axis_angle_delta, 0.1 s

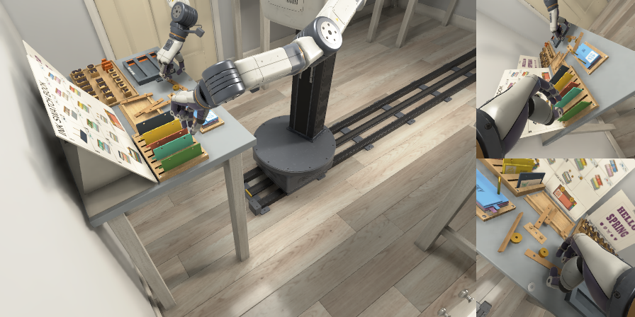R 516 -210 831, 0 -1 -100, 100 -2 0, 13, tips 17 27 106, 17 65 107, 6 43 73, -10 40 65, -22 39 59. L 731 169 938, 28 -17 -94, 23 97 -11, 13, tips 15 -33 124, 23 -61 125, 6 -61 125, -10 -40 66, -22 -39 60. Base. Camera 1072 717 1467, -46 -51 -72, -69 72 -6

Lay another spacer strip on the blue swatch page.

right position: 0.0 0.0 -0.4; gripper: 1.4; thumb: 0.0 0.0 0.1; index: -0.1 0.2 0.1; middle: 0.0 0.0 0.1; ring: 0.0 0.0 0.1; little: 0.0 0.0 0.0
left position: 0.0 0.0 0.0; rotation: -0.84 -0.51 -0.17 0.1; gripper: 1.3; thumb: 0.0 0.0 0.0; ring: 0.0 0.0 0.0; little: 0.0 0.0 0.0
base: 0.0 0.0 0.0
